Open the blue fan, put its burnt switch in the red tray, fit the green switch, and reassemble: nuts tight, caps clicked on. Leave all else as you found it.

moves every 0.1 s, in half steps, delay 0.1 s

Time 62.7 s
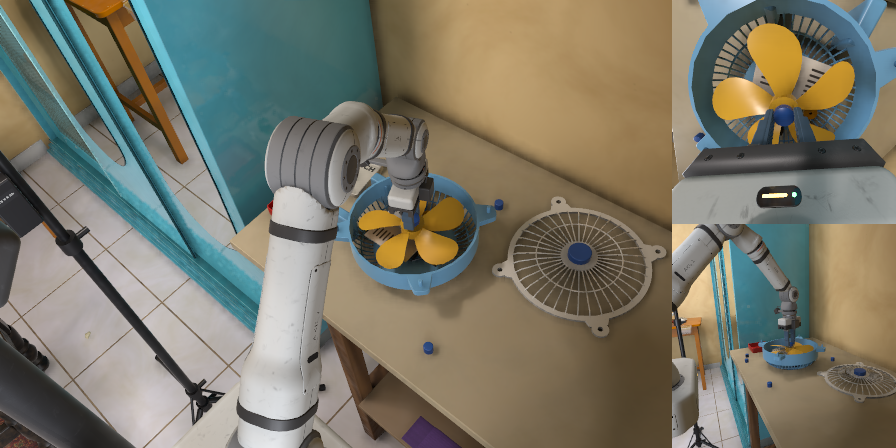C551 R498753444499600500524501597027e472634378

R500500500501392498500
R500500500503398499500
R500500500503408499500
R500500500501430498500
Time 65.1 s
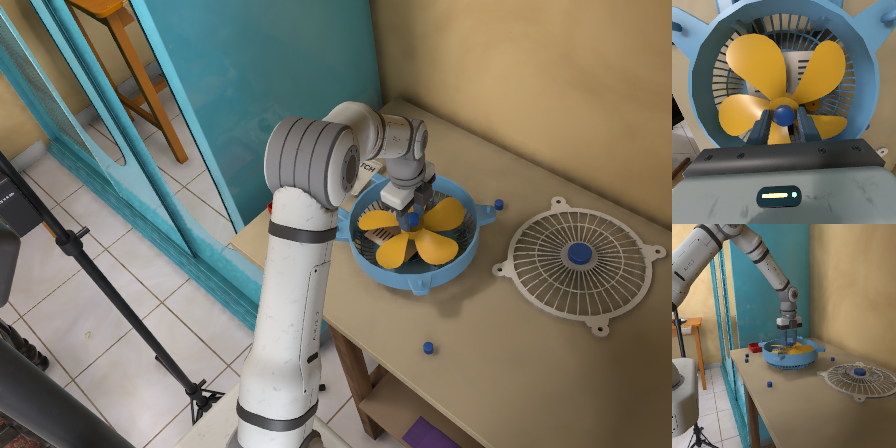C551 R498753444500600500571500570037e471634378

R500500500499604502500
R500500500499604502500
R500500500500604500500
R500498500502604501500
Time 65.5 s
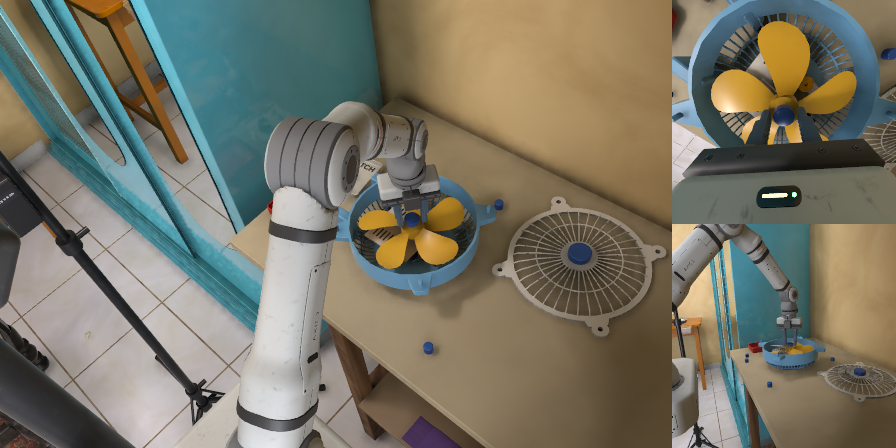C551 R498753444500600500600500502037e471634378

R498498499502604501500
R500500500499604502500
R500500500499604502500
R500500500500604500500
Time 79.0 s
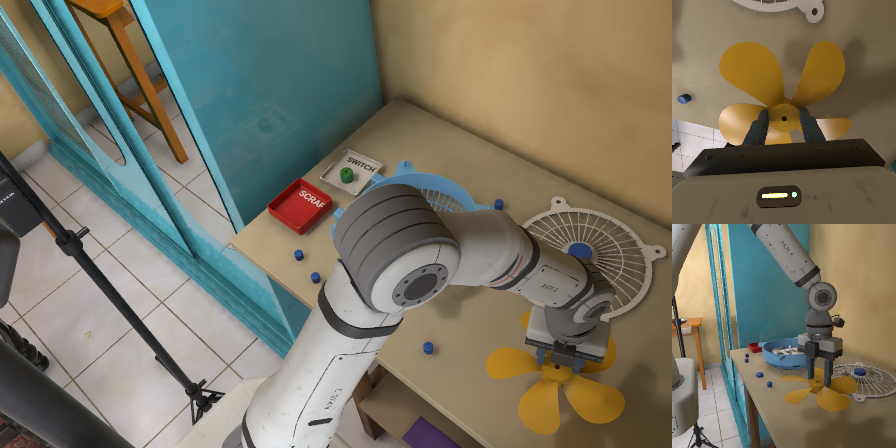C551 R552752359499600501592501460044e495622335

R516584477498520499500
R509568489500508500500
R501546498
R500528500
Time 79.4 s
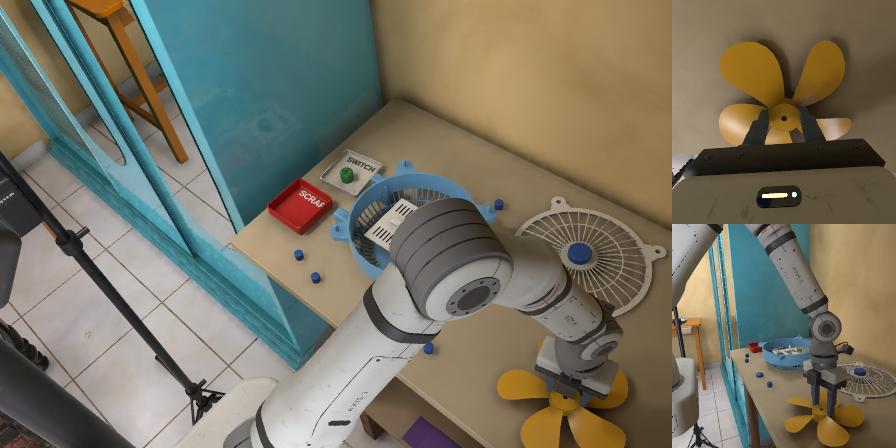C551 R555768355499600500585501448044e507630337

R500514500
R498510499500500500500
hold
hold
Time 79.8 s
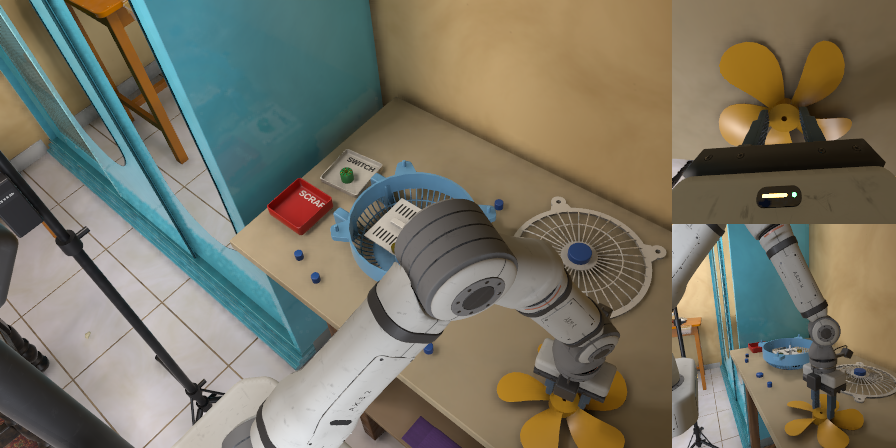C551 R555769355500600500585500448044e509632338

R498510499502500501511
hold
hold
hold
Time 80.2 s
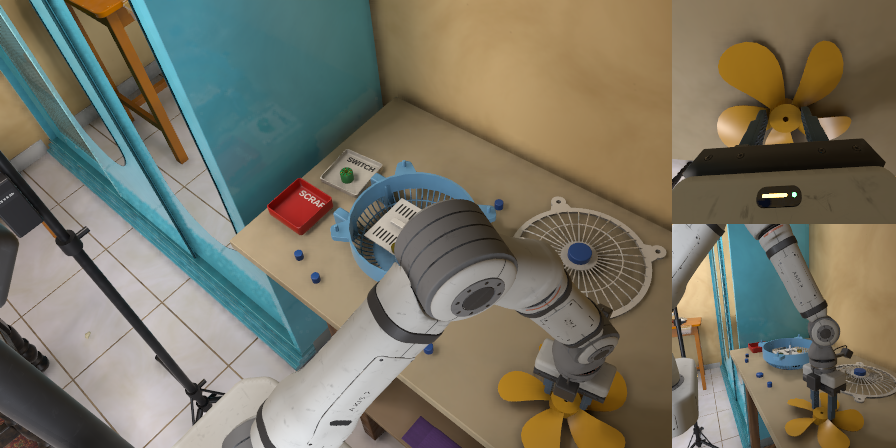C551 R555770355501600500585499448053e508632337

R500508500
R500496500
R499478502
R494448510502506501500
R485424524500514500482
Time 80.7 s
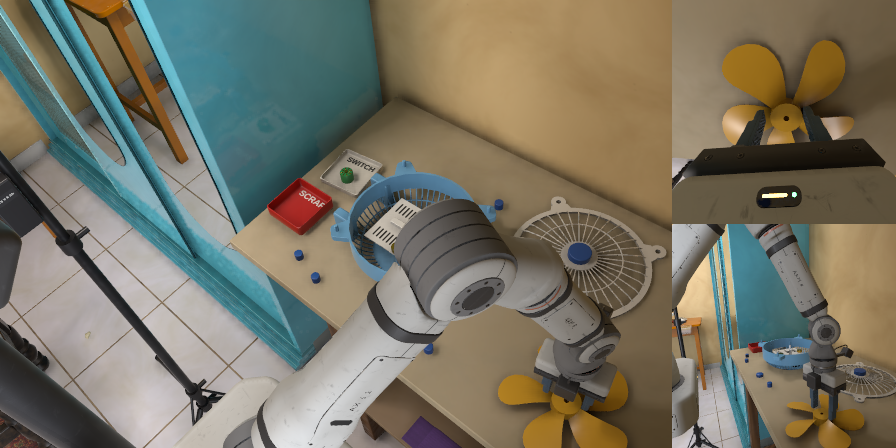C551 R555768355500600500585500448055e507631337

R474424550500530500500
R462438573499546502500
R453458588501558503500
R451474596502562501500
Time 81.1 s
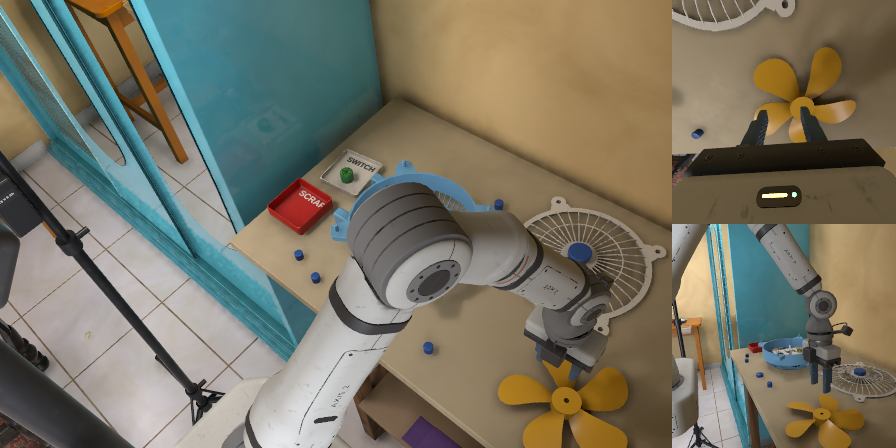C551 R550754364500600500573500431042e496624338

R449488600502564501500
R447496601502564501500
R449500600502564501500
R449500600502564501500
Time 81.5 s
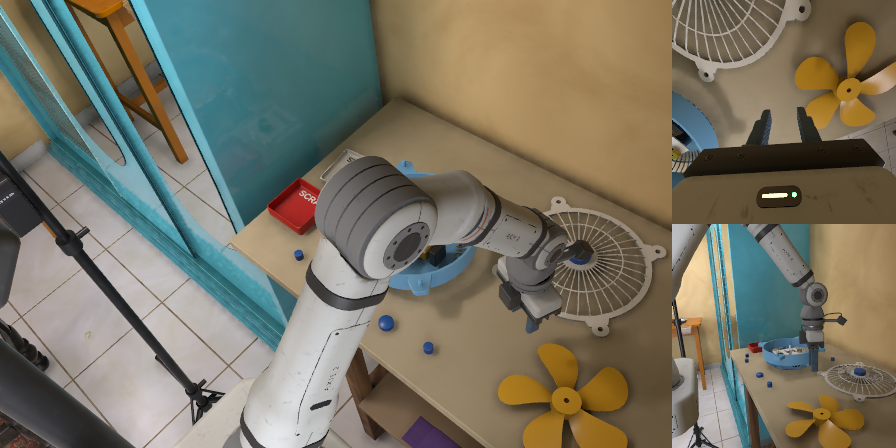C551 R540750385500600500535500406037e489623347

R449500600502564501500
R449500600502566501500
R449500600502566501500
R449498600502564501500
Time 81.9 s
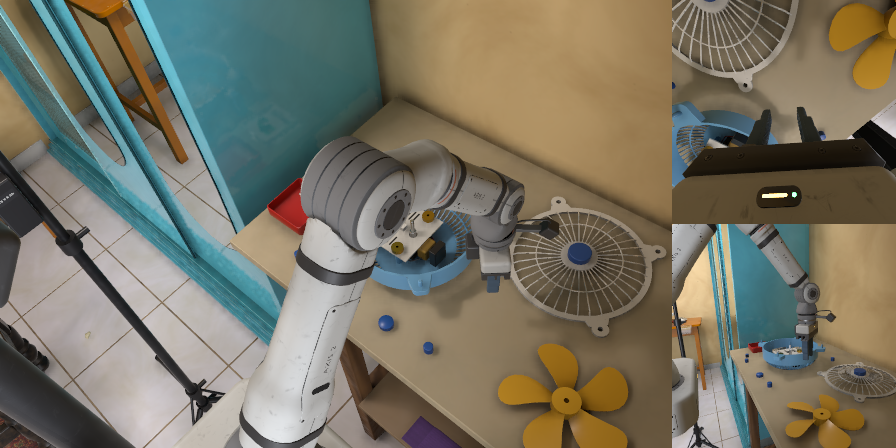C551 R530750406501600500489500401037e485625358

R447498599502564501500
R447500599502564501500
R449500600502566501500
R449500600502564501500
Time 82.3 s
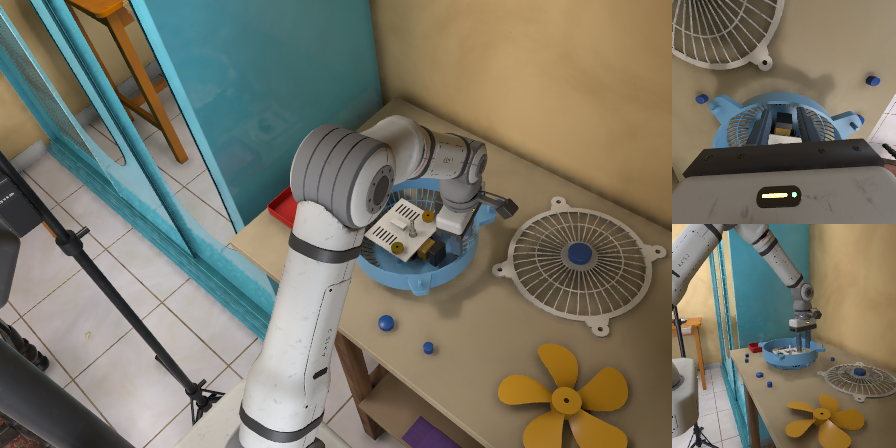C551 R519750428501600500445500416037e481630368

R450500594502560501500
R456500583502554501500
R470500561502542501500
R481500540502526501500
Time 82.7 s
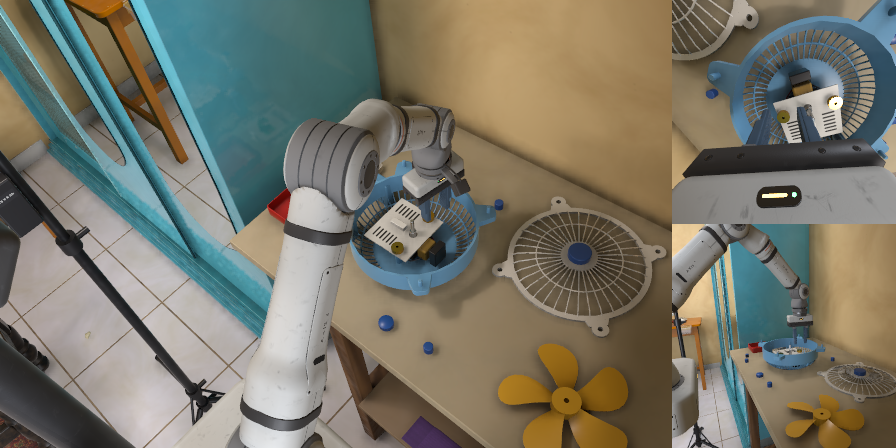C551 R509750447500600500415500448037e476637379

R491500518502512501500
hold
hold
hold
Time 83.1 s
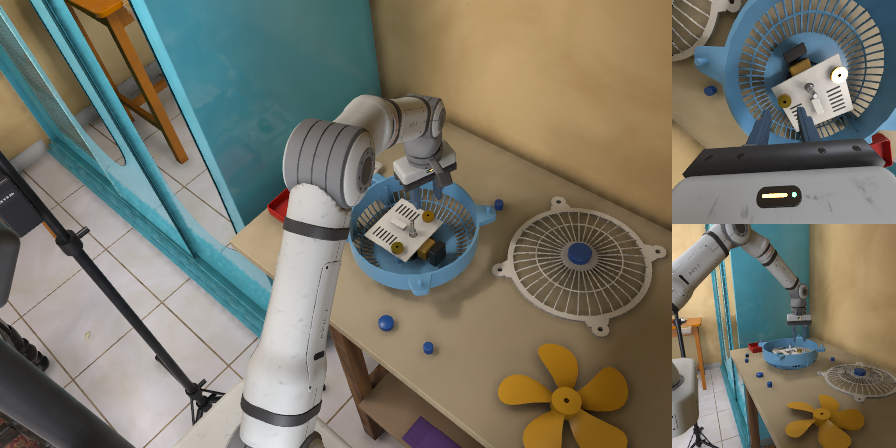C551 R507750453500600500409500459037e475639382

hold
R498512499
R498528499
R498548499
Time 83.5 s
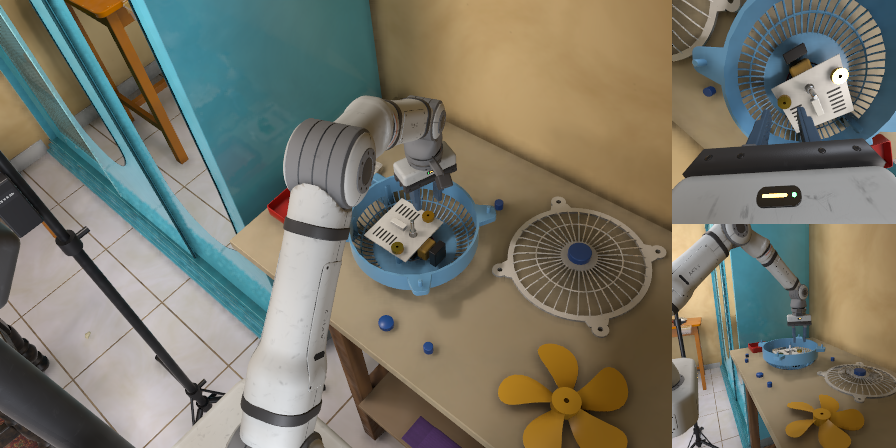C551 R507752453500600500409500458037e476640382

R500556500
R500548500
R500534500
hold
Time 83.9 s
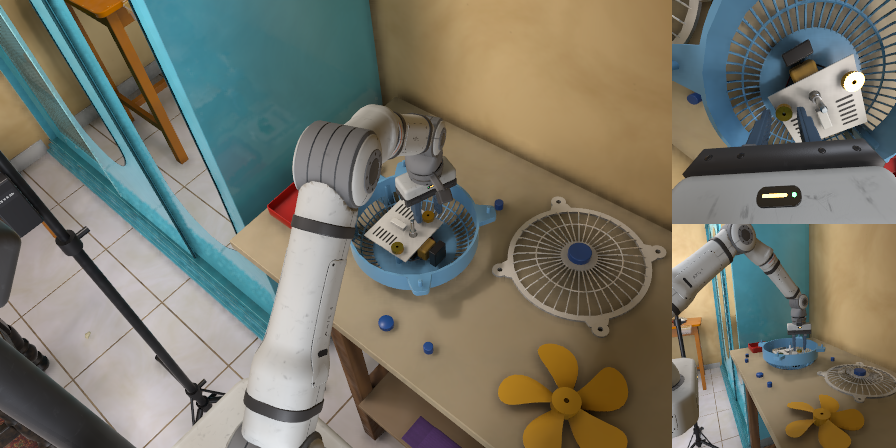C551 R507762453500600500409500458037e477644386

hold
R500500500
R500500500500500500463
R500500500
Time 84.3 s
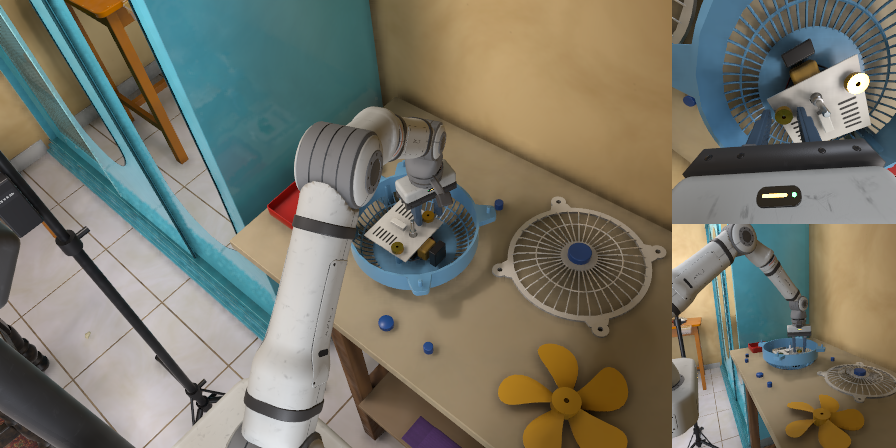C551 R506763453500600500409500458037e477645387

hold
hold
hold
hold
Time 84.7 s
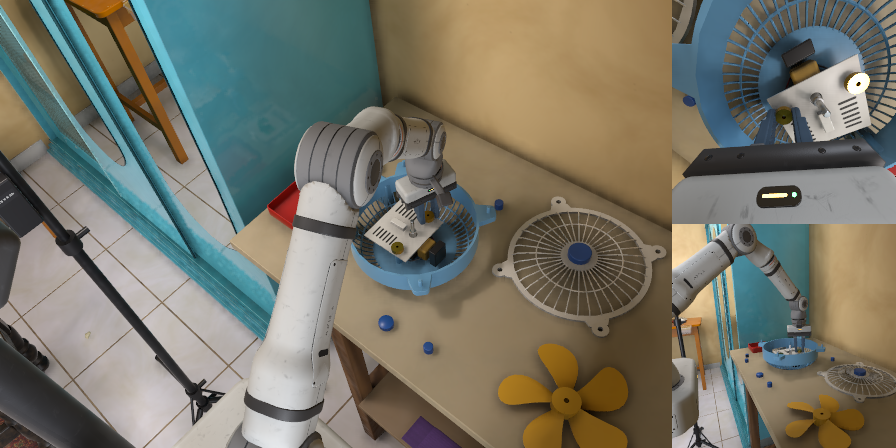C551 R507763453500600500409500458022e477645387

R500502500
R500506500
R500508500500484500500
R500508500500454500500
R500508500500426500500
R500506500499406497500
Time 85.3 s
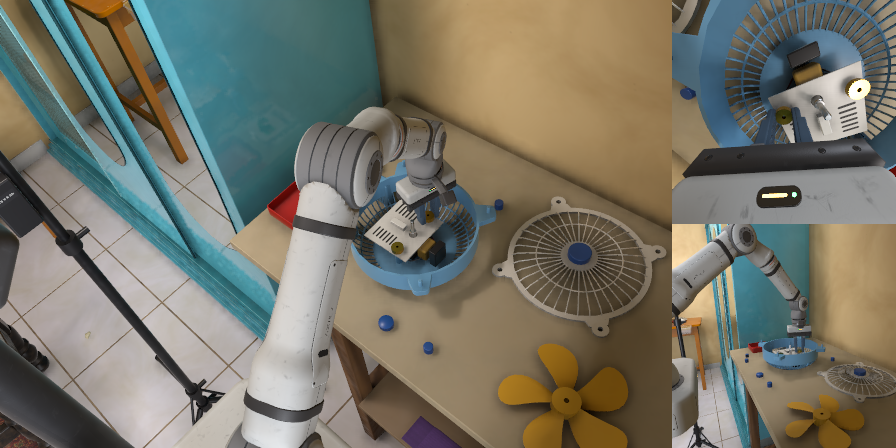C551 R506763453500600500416500446022e478646387

R500506500499394497500
R500506500501390498500
R500506500501390498500
R500506500501390498500
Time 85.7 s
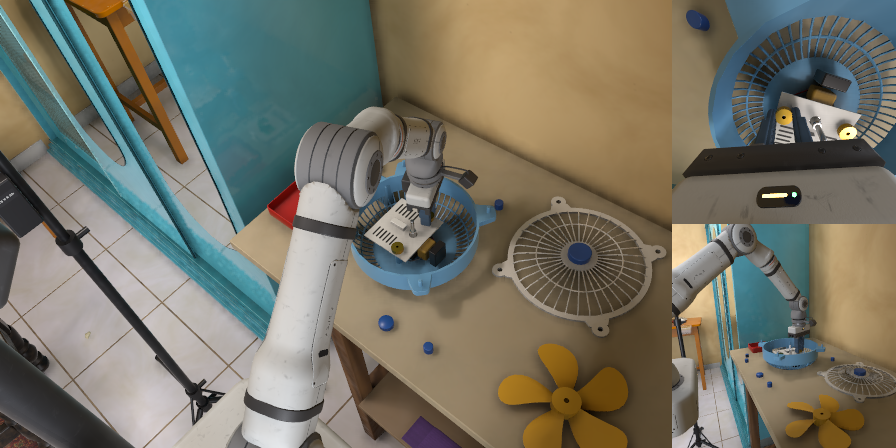C551 R506763453500600500473500404022e478646387

R500506500501390498500
R500504500501390498500
R500504500501390498500
R500504500501392498500
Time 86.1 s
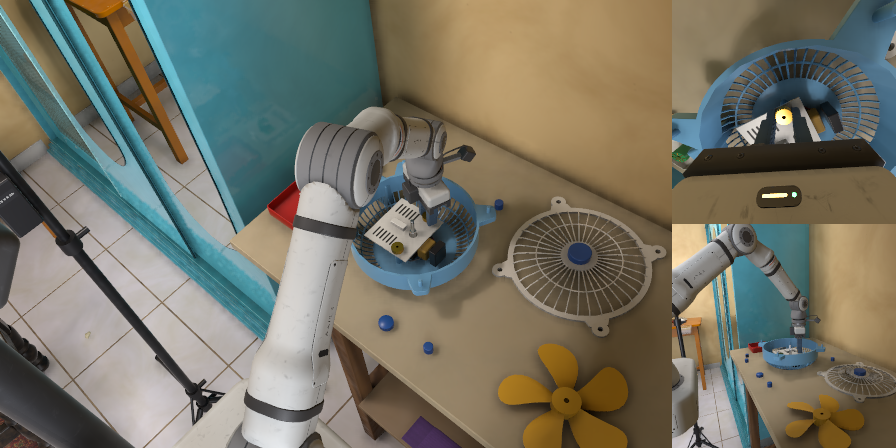C551 R506763453499600500549500413022e478646387

R500504500501392498500
R500504500501390498500
R500502500501390498500
R500502500501390498500
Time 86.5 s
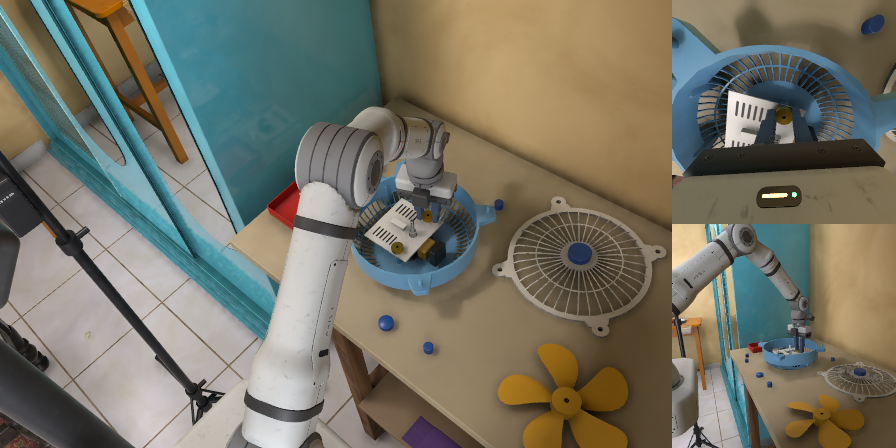C551 R507763453499600500596501473022e478646387

R500502500501390498500
R500502500501390498500
R500502500502390497500
R500502500502390497500
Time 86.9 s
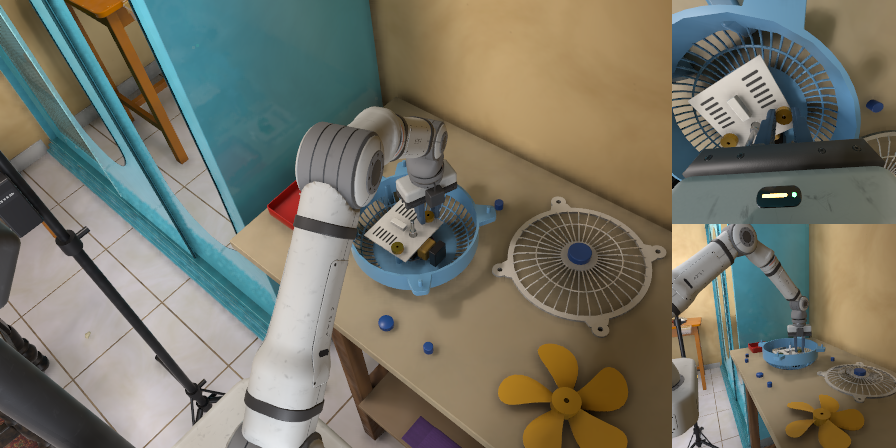C551 R507763453499600500587501549022e478646387

R500500500501392498500
R500500500501392498500
R500500500502392497500
R500500500502392497500
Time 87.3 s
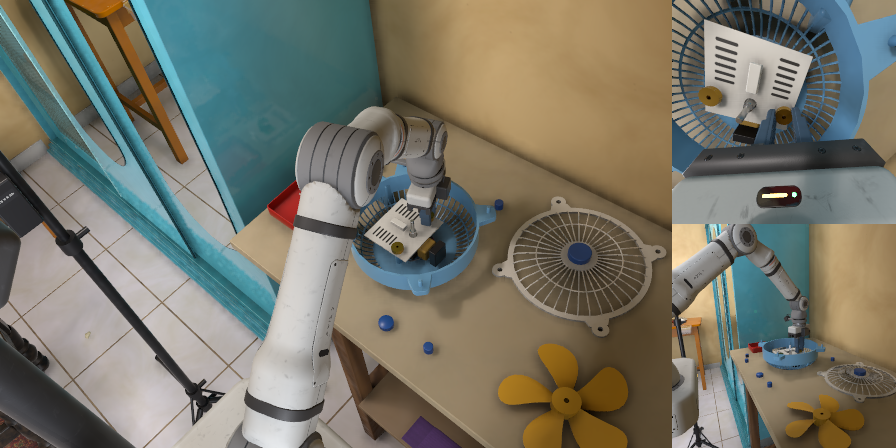C551 R507763453499600500527500596022e478646387

R500500500501396498500
R500498500501402498500
R500498500501418498500
R500498500501442498500
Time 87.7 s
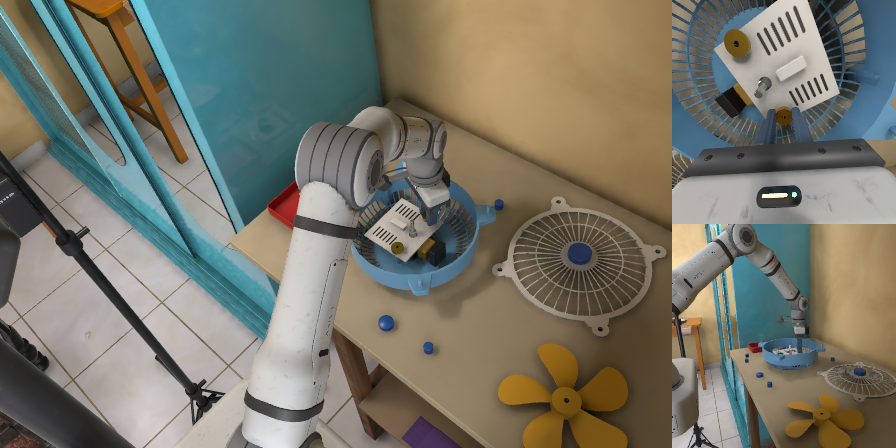C551 R507763453500600500454500589022e478646387

R500498500501468498510
hold
hold
R500500500500500500500
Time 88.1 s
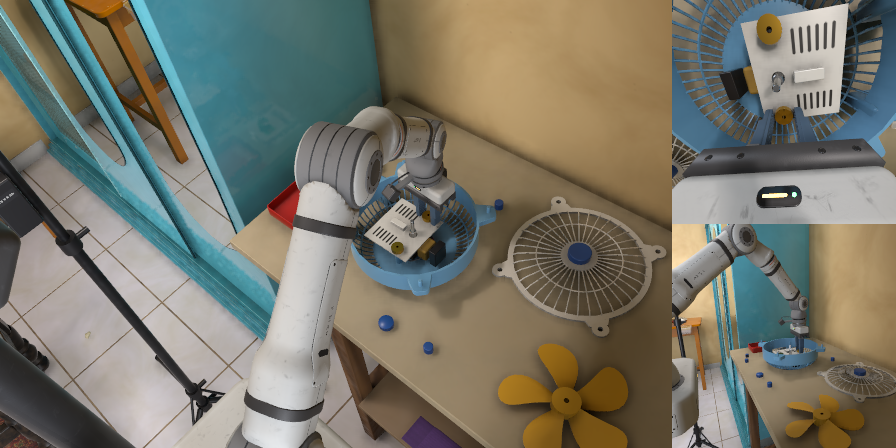C551 R507763453500600500431500572032e477645387

hold
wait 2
R498500499500532500500
R498500499500566500500
R500500500500592500500
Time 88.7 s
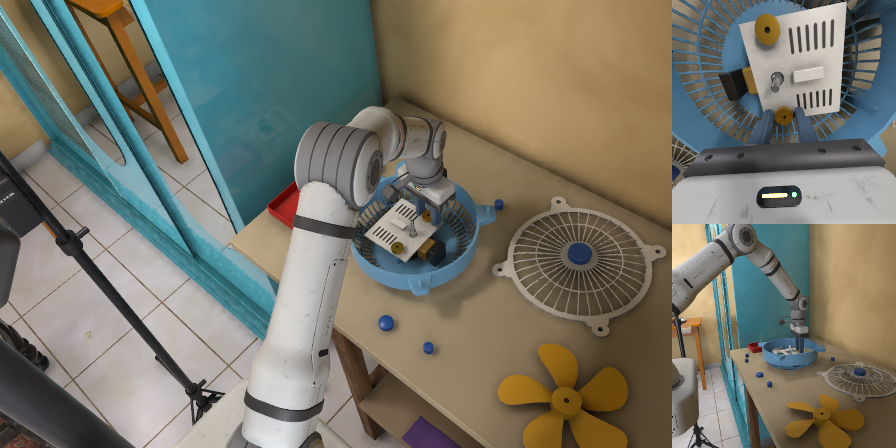C551 R507763453500600500437500578032e477645387

R500498500502604501500
R500500500502612501500
R500500500499614502500
R500500500499612502500
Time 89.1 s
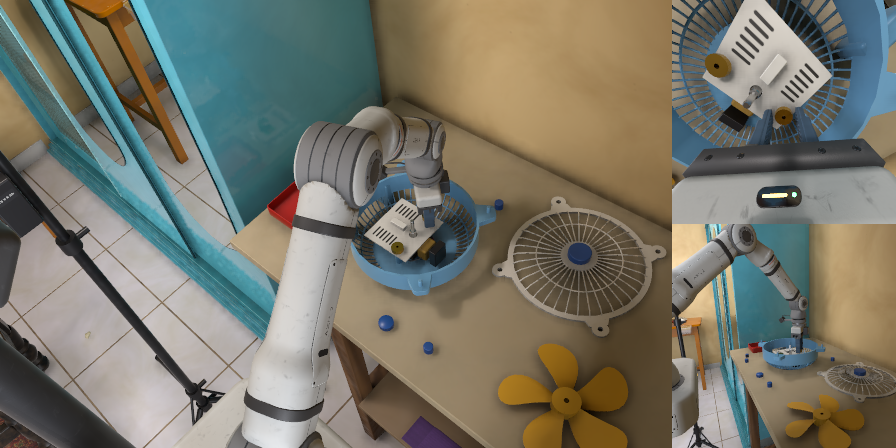C551 R506763453500600501504499600032e477645386

R500500500499612502500
R501498498500612500500
R500498500500614500500
R500500500502614501500
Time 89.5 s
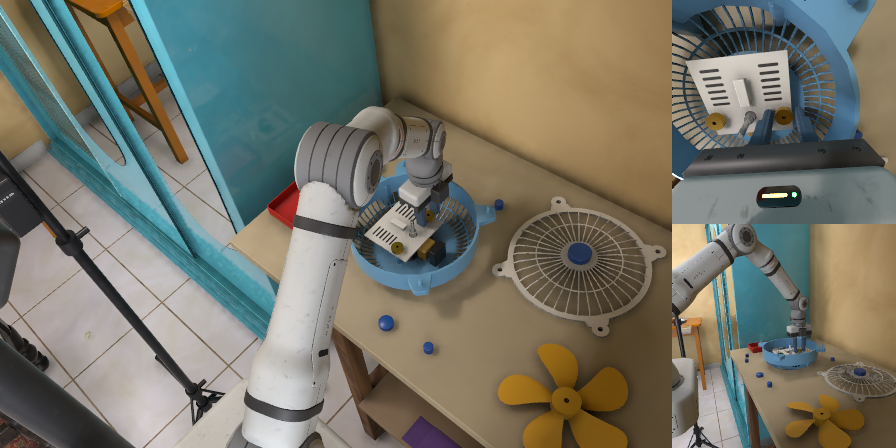C551 R507763453500600500576500565032e477646387

R498500499502612501500
R500500500501612503500
R500498500499614502500
R500500500499614502500
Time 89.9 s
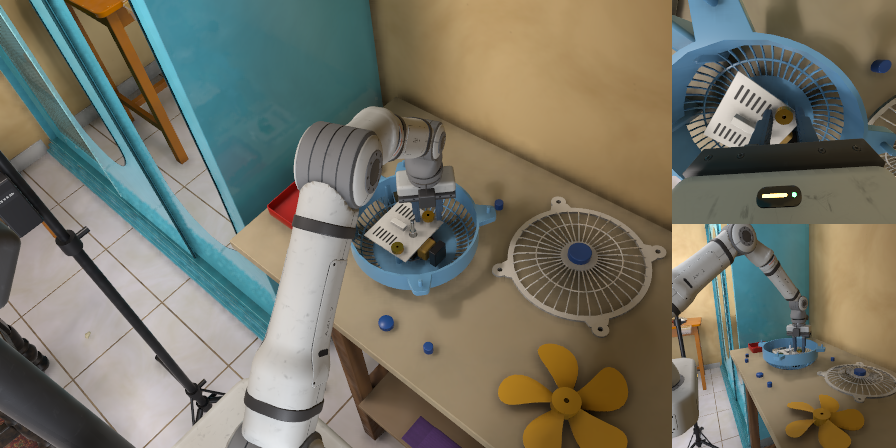C551 R506763453500600501599500489032e477645386

R498500499500612500500
R498500499502612501500
R500498500502614501500
R500498500499614502500
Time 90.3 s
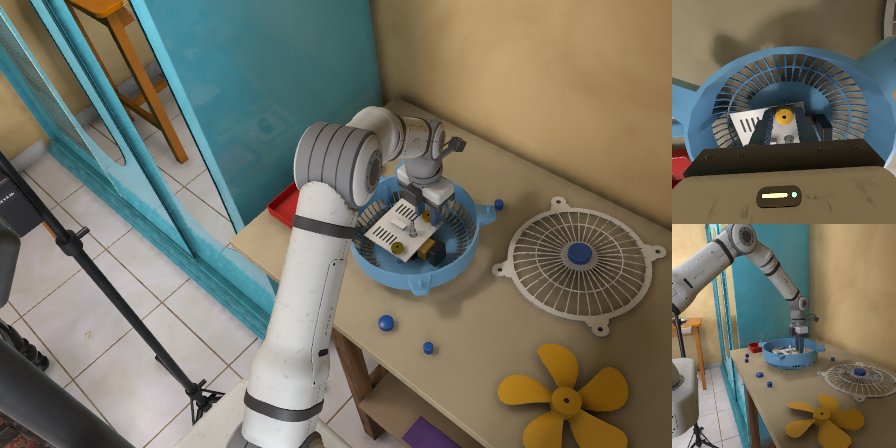C551 R506763453500600500560500420032e477645387

R500500500499612502500
R500500500502612501500
R501500498502614501500
R501498498499614502500
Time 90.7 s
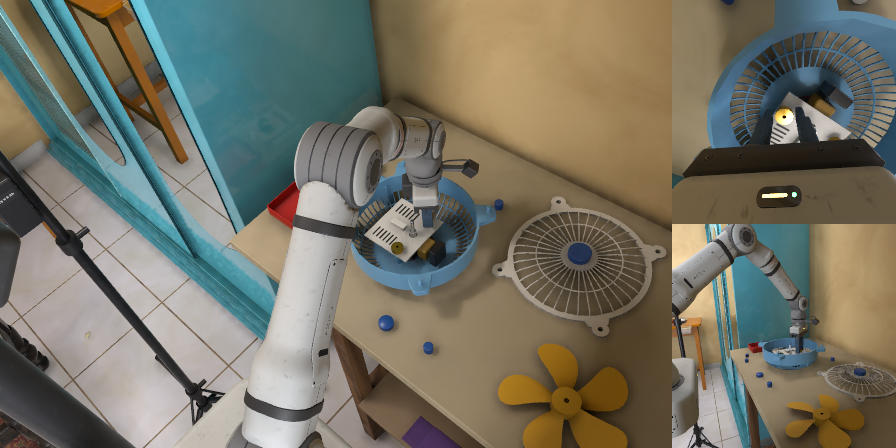C551 R506763453500600500482500402032e477645387

R500500500499612502500
R499500502500612500500
R498500499500610500500
R500500500502600501500
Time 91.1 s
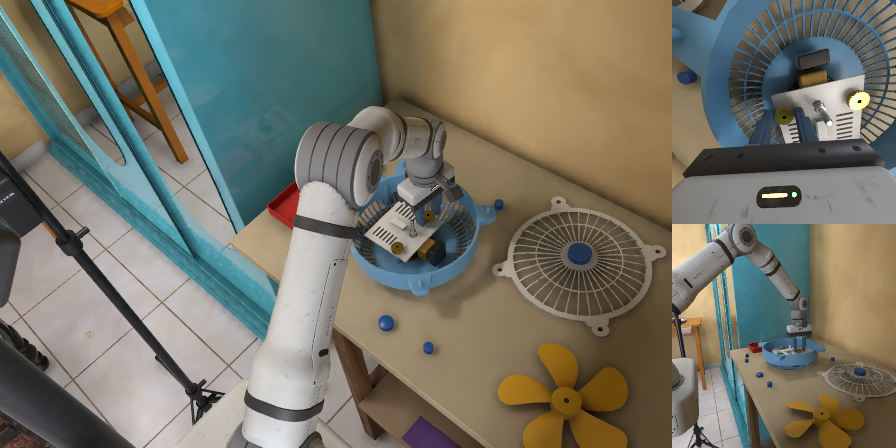C551 R507763453500600500416500446032e477646387

R500500500502582501500
R500498500500548500500
R500498500500518500500
R500500500
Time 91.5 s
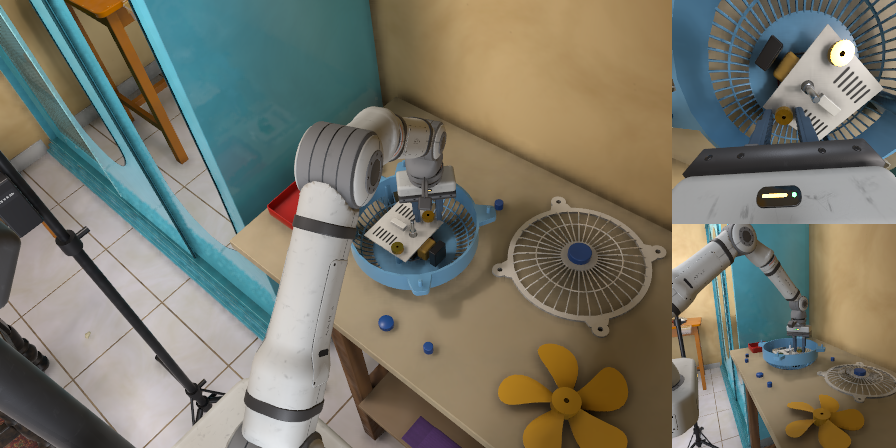C551 R506763453500600500400500501032e477645387

R501500498500500500468
hold
hold
hold
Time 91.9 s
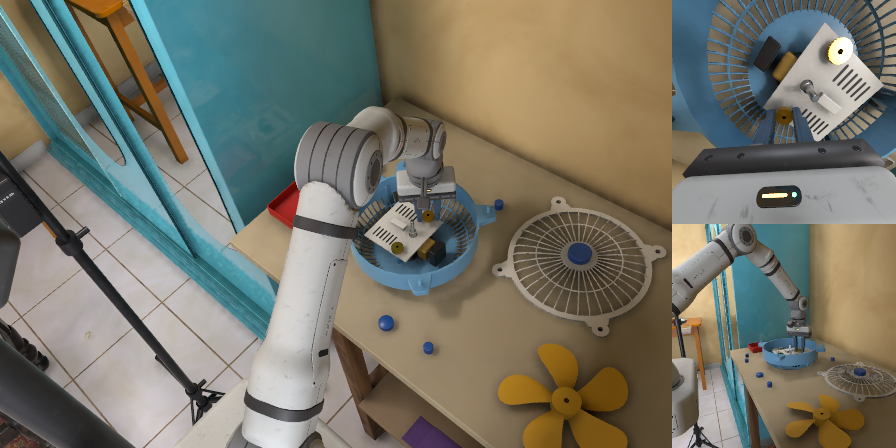C551 R507763453500600500400500502023e477645386

hold
hold
R500500500500468500500
R500500500500436500500
R500500500500412500500
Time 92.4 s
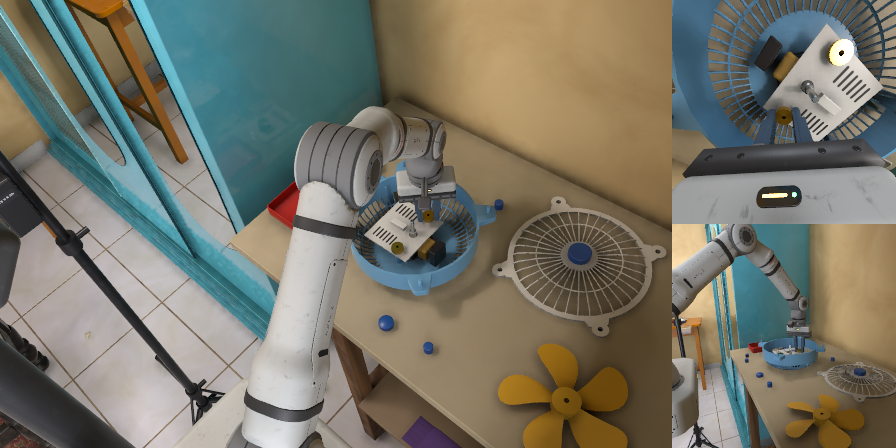C551 R507763453500600500400500494022e477645386

R500500500499398497500
R500500500499392497500
R500500500501390498500
R500500500501390498500
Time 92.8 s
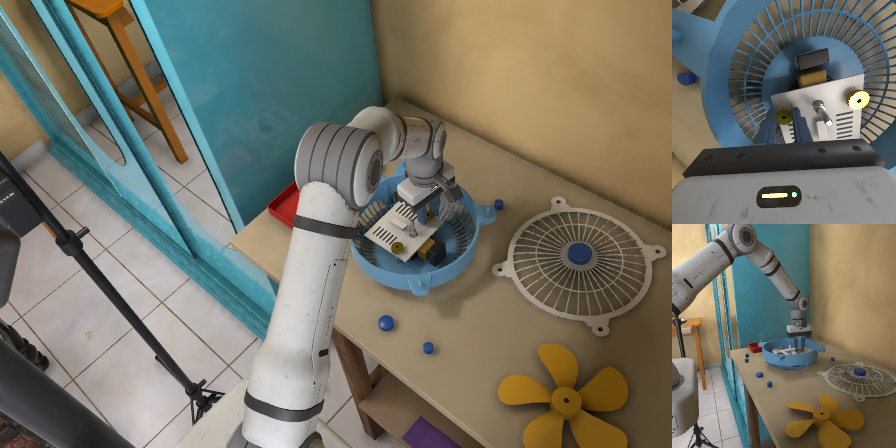C551 R507763453500600500428500431022e477645387

R500500500501390498500
R500500500501392498500
R500500500501392498500
R500500500501390498500
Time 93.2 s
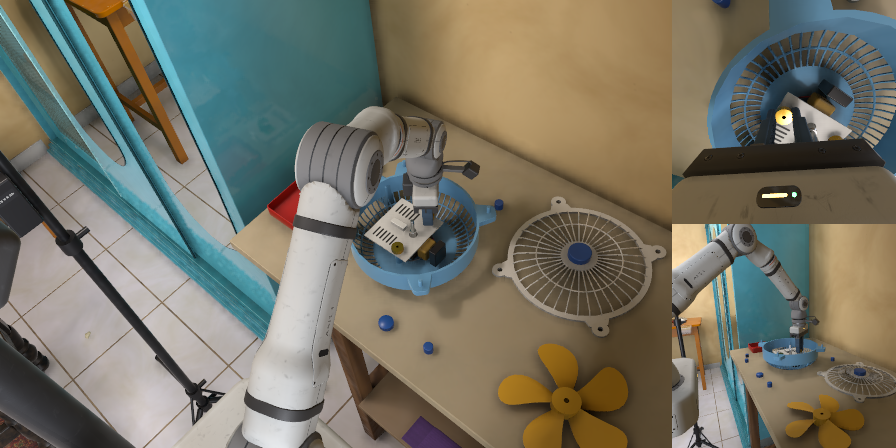C551 R507763453500600500498500400022e478646387

R500500500501390498500
R500500500501390498500
R500500500501390498500
R500500500501392498500
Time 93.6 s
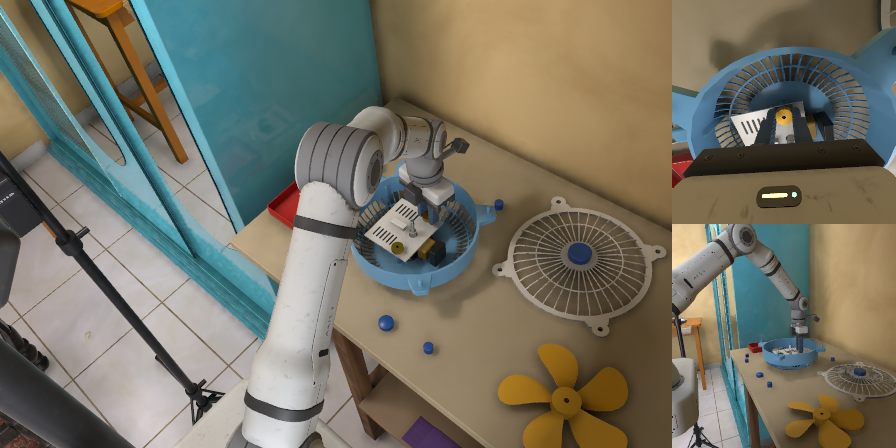C551 R507763453500600500570500429022e478646387

R500500500501392498500
R500500500501390498500
R500500500501390498500
R500500500501390498500
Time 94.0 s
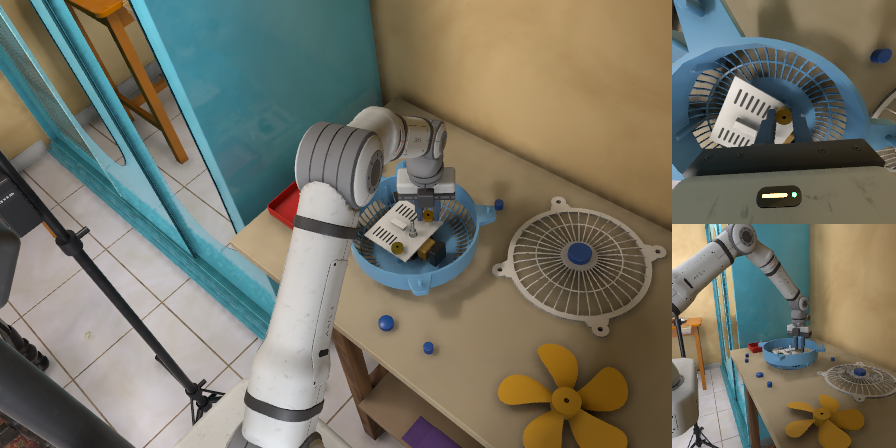C551 R507763453499600500600501500022e478646387

R500500500501390498500
R500500500502390497500
R500500500502392497500
R500500500501392498500
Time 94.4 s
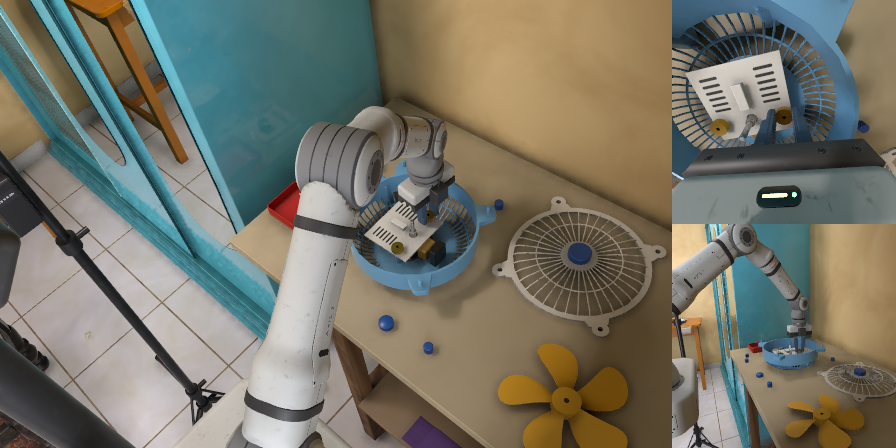C551 R507763453499600500570501571022e478646387

R500500500501390498500
R500500500501390498500
R500500500501392498500
R500500500501398498500
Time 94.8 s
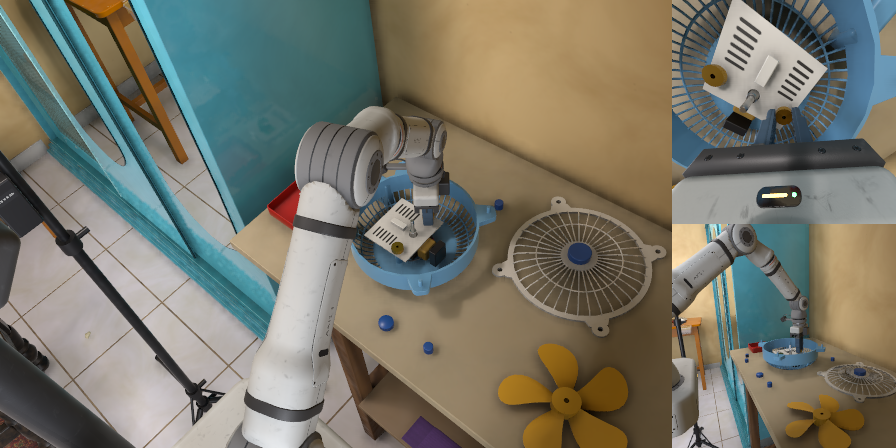C551 R507763453499600500498500600022e478646387

R500500500501406498500
R500500500501430498500
R500500500501456498510
R500500500501478498500
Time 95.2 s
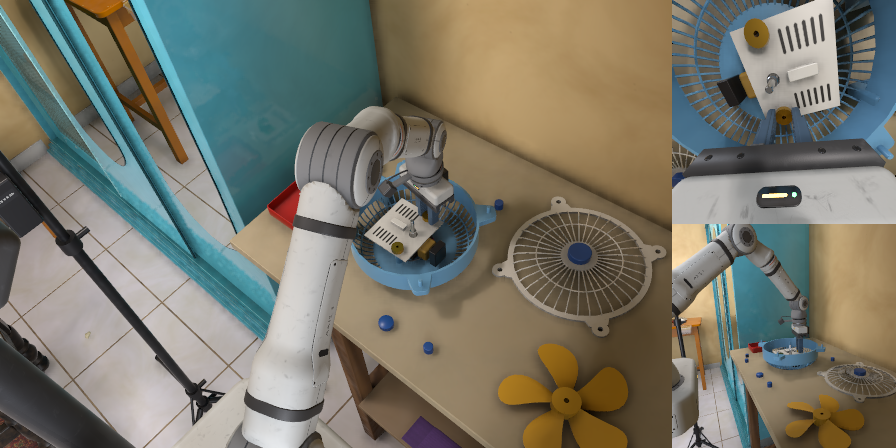C551 R507763453500600500438500578022e478646387

hold
hold
R500498500
hold
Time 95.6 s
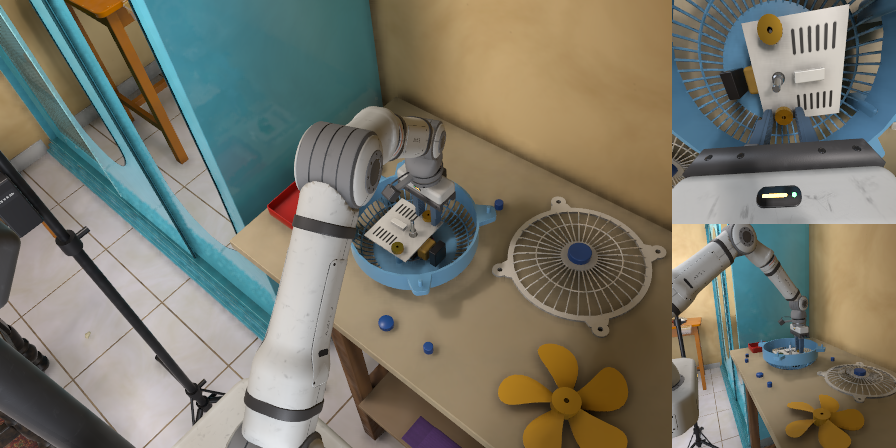C551 R507763453500600500431500572032e477645387

hold
hold
R500500500502532501500
R500500500502566501500
R500500500499592502500
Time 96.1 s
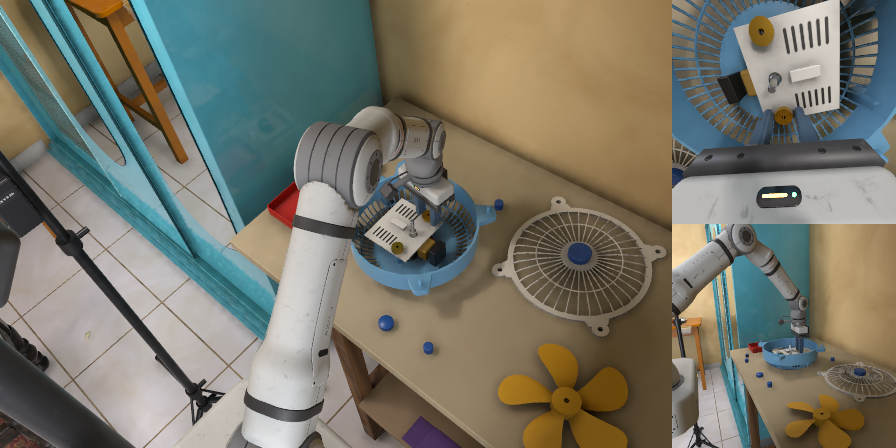C551 R507763453500600501442500582032e477645386

R498498499499604502500
R498500499500612500500
R500498500500614500500
R500500500500614500500
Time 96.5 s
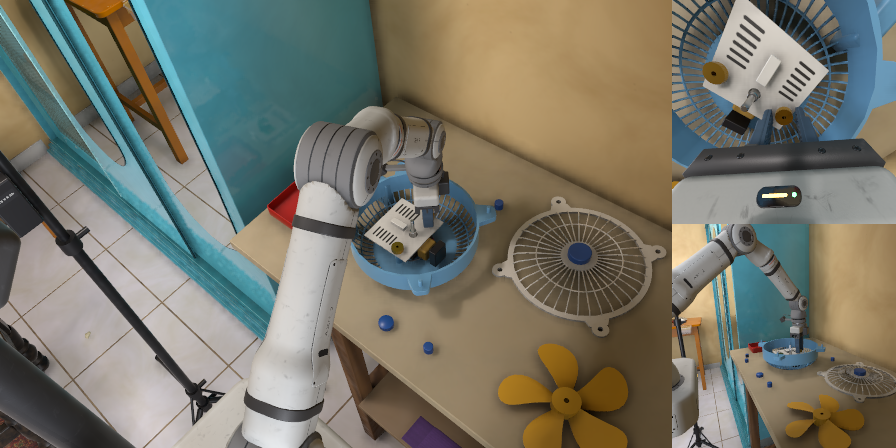C551 R506763453500600500514500599032e477645386

R500500500501612503500
R500500500501612503500
R501498498500612500500
R500500500500614500500
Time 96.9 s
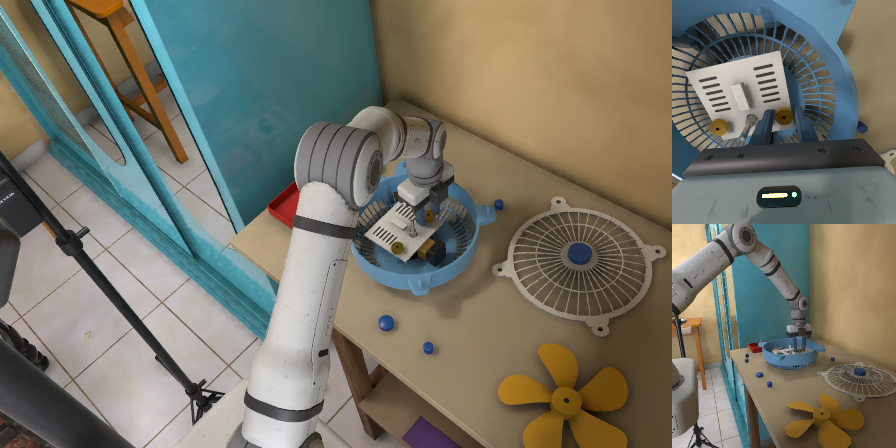C551 R507763453500600500582500557032e477645386

R498500499499614502500
R500500500501612503500
R500500500502612501500
R500498500500614500500
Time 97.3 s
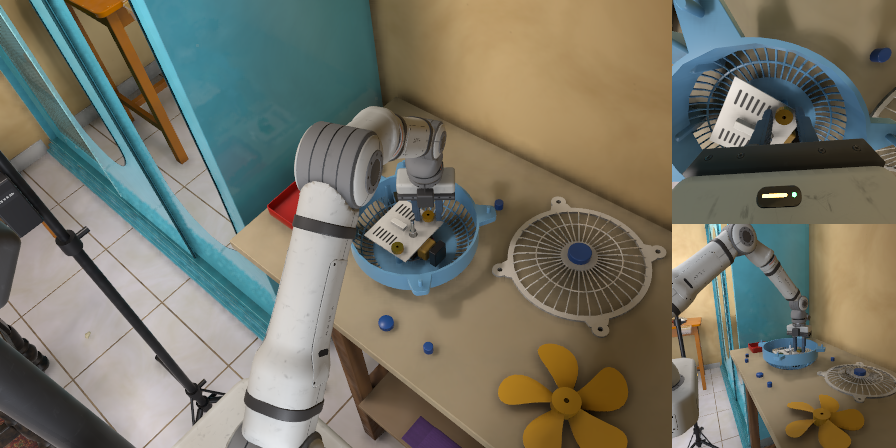C551 R507763453500600500598500479032e477645386

R500498500499614502500
R500500500499612502500
R500500500502612501500
R500500500502612501500
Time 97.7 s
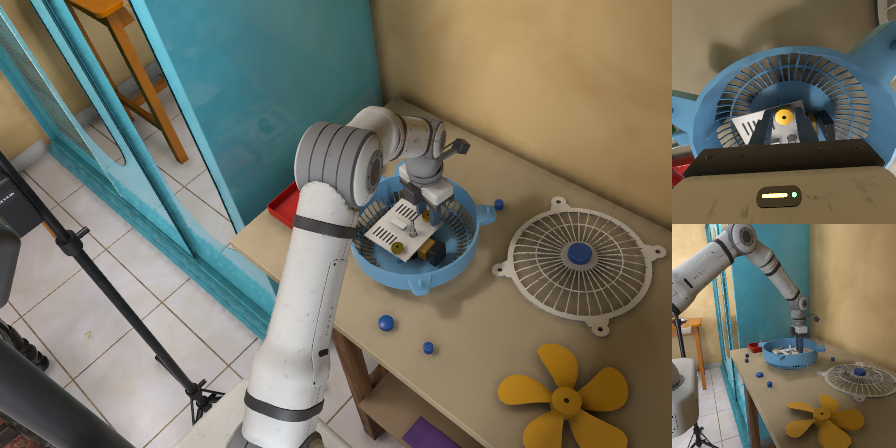C551 R507763453500600500551500414032e477645387

R498498499501614503500
R500500500499614502500
R500500500500612500500
R500500500500612500500
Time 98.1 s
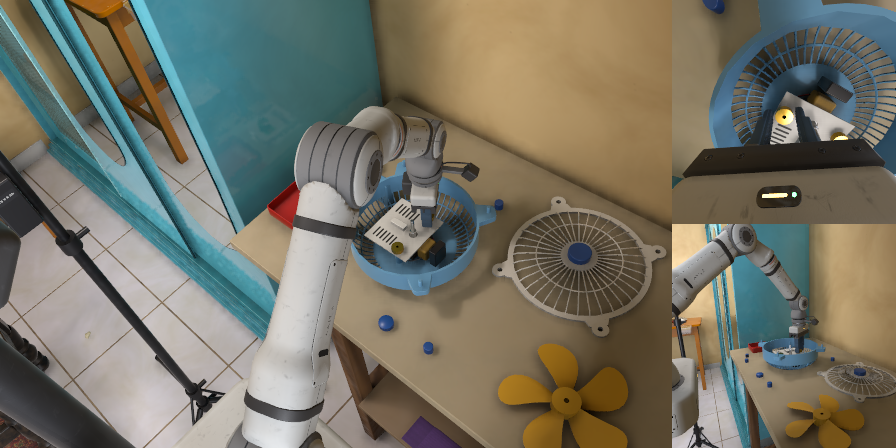C551 R507763453500600500472500404032e477645386

R500498500502614501500
R500500500501614503500
R499500497499610502500
R501500498500598500500
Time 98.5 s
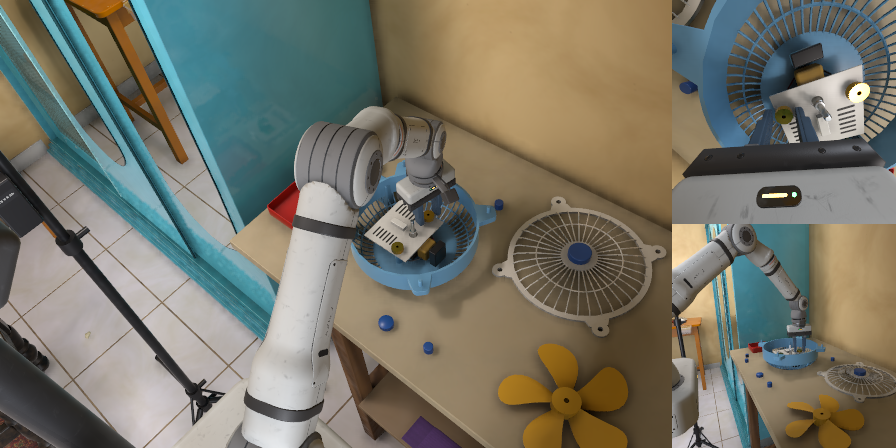C551 R506763453500600500411500455032e477645386

R500498500500582500500
R500498500500548500500
R500500500500518500500
hold
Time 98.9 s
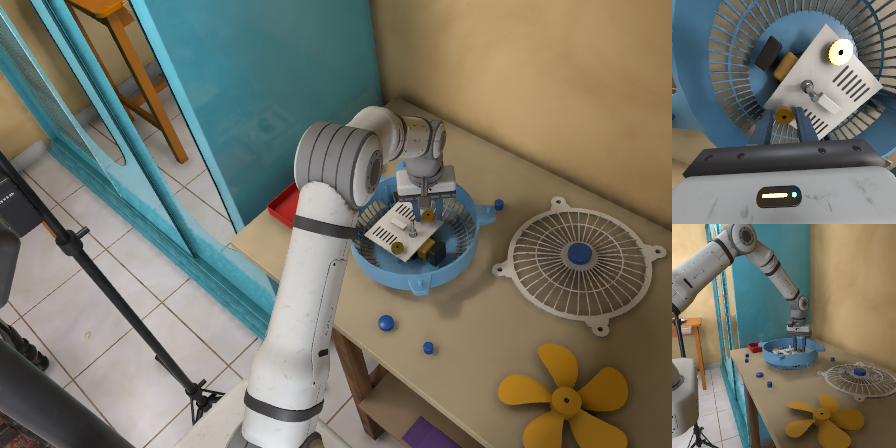C551 R507763453500600500400500502032e477645386

R498500499500500500468
hold
hold
hold
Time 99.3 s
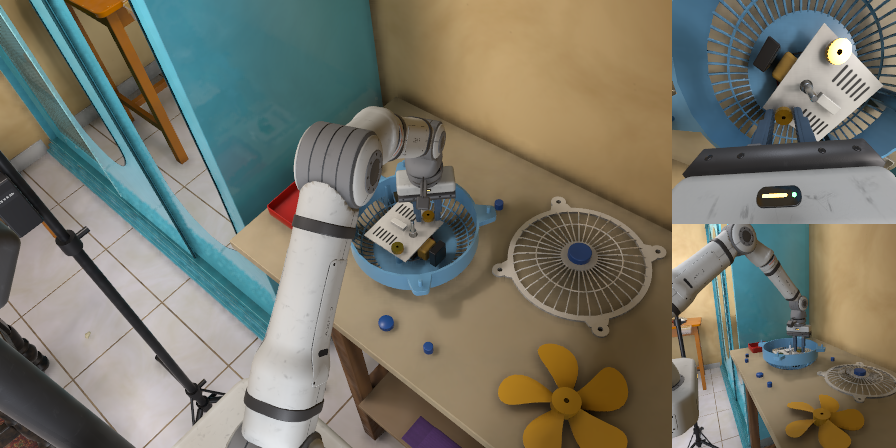C551 R506763453500600500400500502023e477645386

hold
hold
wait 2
R500498500500470500500
R500498500500436500500
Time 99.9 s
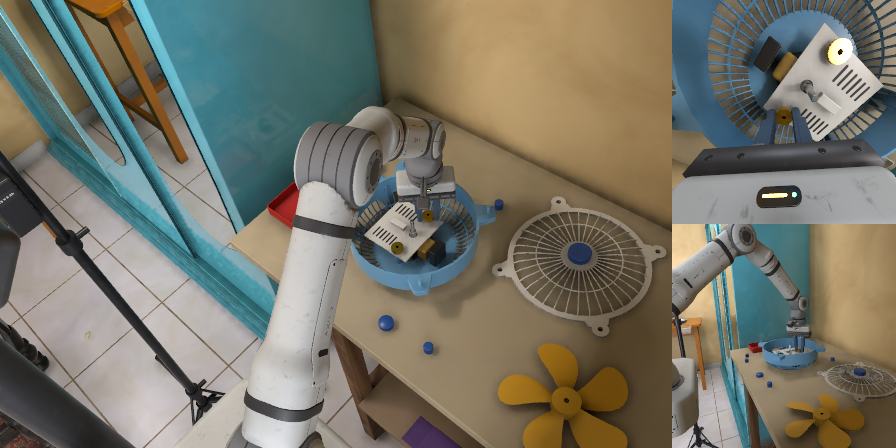C551 R506763453500600500400500500022e477645386

R500498500500410500500
R500498500500398500500
R500498500501392498500
R500498500501392498500
